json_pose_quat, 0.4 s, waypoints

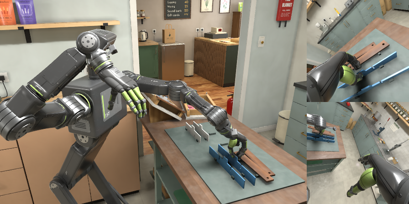R 361 -300 396, 0 1 -100, 100 0 0, 96, tips 15 -12 123, 21 106 124, 4 106 125, -13 107 122, -28 104 102. L 676 81 70, -1 0 -100, -75 -66 0, 14, tips 16 -34 123, 23 -62 125, 6 -64 124, -10 -40 65, -21 -39 59. Base. Camera 724 -896 687, -39 85 -36, 91 40 -3
{"right": {"position": [0.361, -0.300, 0.396], "rotation": [0.003, -0.707, -0.707, -0.001], "gripper": 0.096, "thumb": [0.015, -0.012, 0.123], "index": [0.021, 0.106, 0.124], "middle": [0.004, 0.106, 0.125], "ring": [-0.013, 0.107, 0.122], "little": [-0.028, 0.104, 0.102]}, "left": {"position": [0.676, 0.081, 0.070], "rotation": [0.001, 0.911, -0.413, -0.003], "gripper": 0.014, "thumb": [0.016, -0.034, 0.123], "index": [0.023, -0.062, 0.125], "middle": [0.006, -0.064, 0.124], "ring": [-0.010, -0.040, 0.065], "little": [-0.021, -0.039, 0.059]}, "base": [0.000, 0.000, 0.000]}

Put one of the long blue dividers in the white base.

{"left": {"position": [0.676, 0.081, 0.060], "rotation": [0.000, 0.910, -0.414, -0.003], "gripper": 0.016, "thumb": [0.015, -0.031, 0.124], "index": [0.024, -0.063, 0.125], "middle": [0.006, -0.062, 0.126], "ring": [-0.010, -0.040, 0.066], "little": [-0.021, -0.039, 0.060]}}
